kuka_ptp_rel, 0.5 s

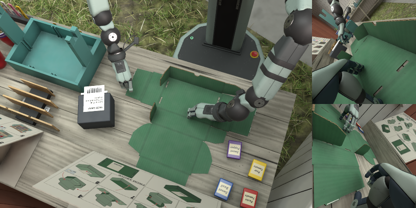R joints 116 45 16 105 -11 7 -75, 520 -233 24, 12 9 -99, 80 57 15, 27, tips 13 12 90, 13 66 91, 5 37 63, -8 34 56. L joints 104 11 20 72 -20 -34 -83, 544 71 13, 1 -3 -100, -2 100 -3, 81, tips 13 8 102, 18 -89 104, 3 -89 105, -11 -90 102. Torso joints 675. Base. Camera 920 149 1111, -30 -22 -93, -36 93 -10

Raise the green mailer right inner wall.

R: PTP_REL {A1 -5.29, A2 -2.56, A3 1.69, A4 -1.76, A5 -2.12, A6 2.76, A7 0.26}
L: PTP_REL {A1 -0.17, A2 -0.02, A3 0.05, A4 -0.31, A5 0.00, A6 -0.20, A7 0.05}
L: GRIP(80.5)
SET_base({forward 0.0, left -0.1, turn_left -0.05})
